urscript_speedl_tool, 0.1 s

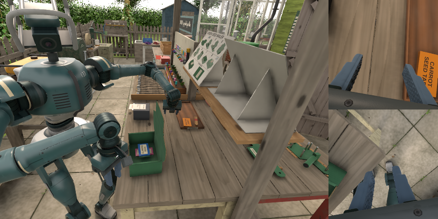R -146 486 400, 0 100 0, -48 0 -88, 30. L 71 555 982, 0 84 55, 100 0 0, 65. Base. Camera 648, 2 48 88, 100 -5 0

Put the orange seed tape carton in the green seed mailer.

speedl(in_tool([0.000, 0.000, 0.000, 0.00, 0.00, 0.00]), a=5) # right
rq_move(185) # right
speedl(in_tool([-0.045, 0.163, 0.094, 0.00, 0.00, 0.00]), a=5) # left
rq_move(103) # left
set_base([0.000, 0.000, 0.00])
